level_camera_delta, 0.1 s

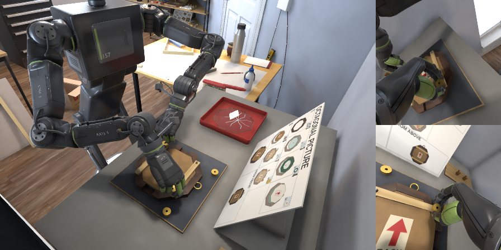R -26 578 393, 1 100 0, 69 -1 -72, 16, tips 15 31 124, 24 62 125, 6 62 125, -10 42 57, -22 42 51. L -66 577 592, 0 100 0, 54 -1 84, 16, tips 16 -31 124, 24 -61 125, 5 -63 125, -10 -41 57, -22 -41 51. Base. Camera 632, 2 64 77, 100 -4 0

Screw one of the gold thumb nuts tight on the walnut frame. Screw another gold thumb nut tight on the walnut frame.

R501500500500536501485t502515496i499493498m500493497r499501499l500500500 L502501499500539500485t500483495i499508498m500509497r499499499l500499499 B500500500
